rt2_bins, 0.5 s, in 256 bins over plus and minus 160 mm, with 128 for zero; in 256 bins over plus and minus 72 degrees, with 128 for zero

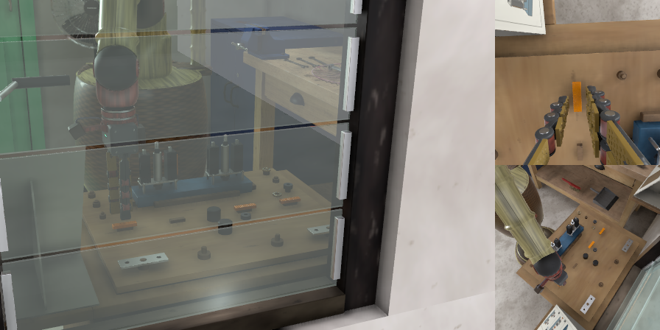R 594 -232 66, 0 0 -100, -100 7 0, 24. Base. Camera 1772 -566 596, -83 43 -34, 45 89 2

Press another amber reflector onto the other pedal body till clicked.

0 128 129 114 128 128 128 209 128 128 128
